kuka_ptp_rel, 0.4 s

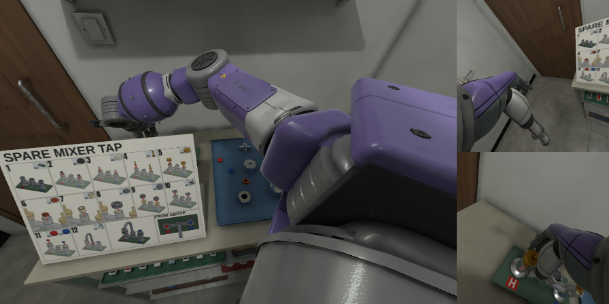R joints 121 36 -117 69 64 -72 99, 649 -325 89, 0 0 -100, 55 -83 0, 31, tips 10 24 124, 25 69 125, 6 71 125, -10 40 61. L joints 101 80 -40 131 84 -95 47, 401 291 320, 0 0 -100, -100 0 0, 96, tips 15 12 123, 21 -106 124, 4 -106 125, -13 -107 122. Torso joints 445. Base. Head -60 43. Camera 123 -72 485, 37 -64 -68, -86 -51 0

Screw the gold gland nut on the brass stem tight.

R: PTP_REL {A1 -1.70, A2 -3.87, A3 1.71, A4 -6.40, A5 2.36, A6 -6.10, A7 5.98}
R: GRIP(17.8)
R: SET_thumb({thumb_x -8.4, thumb_y -36.6, thumb_z 13.8})
R: SET_index({index_x 3.0, index_y 17.9, index_z 5.0})
R: SET_middle({middle_x 1.2, middle_y 19.4, middle_z 6.6})
R: SET_ring({ring_x 0.0, ring_y 0.0, ring_z 0.6})
L: PTP_REL {A1 0.08, A2 0.01, A3 0.06, A4 0.11, A5 0.07, A6 -0.08, A7 0.09}
